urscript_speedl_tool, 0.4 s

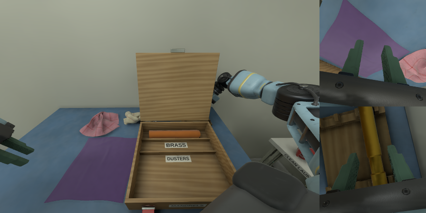R 253 393 574, -58 82 1, 1 0 100, 46. L -412 308 179, 23 97 12, -46 0 89, 30. Base. Head -28 35. Camera 461, 0 57 82, 100 0 0

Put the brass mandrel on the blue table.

speedl(in_tool([0.002, -0.002, 0.058, 0.00, 0.00, 0.00]), a=5) # right
rq_move(149) # right
speedl(in_tool([0.000, 0.000, 0.000, 0.00, 0.00, 0.00]), a=5) # left
rq_move(185) # left
set_base([0.000, 0.000, 0.000])
set_head([0.00, 0.00])
